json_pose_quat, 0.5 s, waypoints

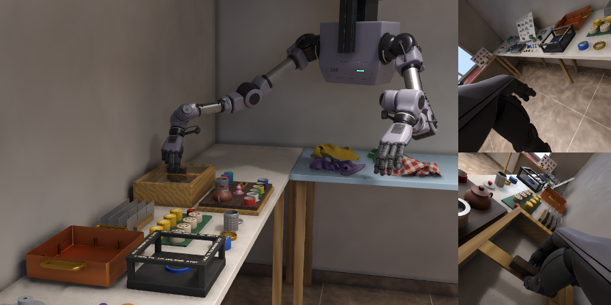R 628 -467 107, 0 0 -100, 89 46 0, 14, tips 15 30 125, 21 58 126, 5 58 126, -11 40 66, -27 38 60. L 593 425 246, 0 0 -100, -100 0 0, 96, tips 15 12 123, 26 -105 124, 5 -106 125, -16 -106 122, -40 -102 103. Base. Camera 2155 1108 628, -75 -63 -20, -65 76 0
{"right": {"position": [0.628, -0.467, 0.107], "rotation": [0.000, -0.518, -0.855, -0.001], "gripper": 0.014, "thumb": [0.015, 0.030, 0.125], "index": [0.021, 0.058, 0.126], "middle": [0.005, 0.058, 0.126], "ring": [-0.011, 0.040, 0.066], "little": [-0.027, 0.038, 0.060]}, "left": {"position": [0.593, 0.425, 0.246], "rotation": [0.000, -0.707, 0.707, 0.000], "gripper": 0.096, "thumb": [0.015, 0.012, 0.123], "index": [0.026, -0.105, 0.124], "middle": [0.005, -0.106, 0.125], "ring": [-0.016, -0.106, 0.122], "little": [-0.040, -0.102, 0.103]}, "base": [0.000, 0.000, 0.000]}

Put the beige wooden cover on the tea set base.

{"right": {"position": [0.627, -0.467, 0.106], "rotation": [0.001, -0.519, -0.855, 0.000], "gripper": 0.000, "thumb": [0.020, 0.068, 0.107], "index": [0.020, 0.040, 0.117], "middle": [0.005, 0.041, 0.116], "ring": [-0.011, 0.040, 0.061], "little": [-0.027, 0.038, 0.055]}, "left": {"position": [0.592, 0.425, 0.246]}}
